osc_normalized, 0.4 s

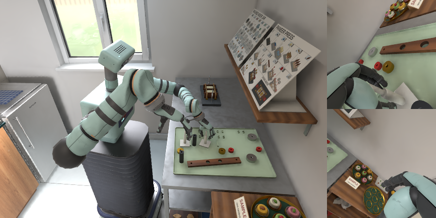R 455 -327 437, 0 0 -100, 100 0 0, 81, tips 13 -10 103, 18 89 104, 3 90 105. L 538 95 66, 0 0 -100, -98 19 0, 30, tips 13 -18 105, 20 -61 105, 5 -60 105. Base. Camera 580 -806 874, -25 78 -57, 96 28 -4

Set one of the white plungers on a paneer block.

[0.000, 0.000, 0.000, 0.000, 0.000, 0.000, -1.00, 0.000, 0.000, 0.000, 0.000, 0.000, 0.000, 0.000, 0.000, 0.000, -0.006, -0.005, -0.009, 0.000, 0.000, 0.000, 0.67, 0.000, -0.037, 0.000, 0.000, 0.041, 0.000, 0.000, 0.041, 0.000, 0.000, 0.000, 0.000]
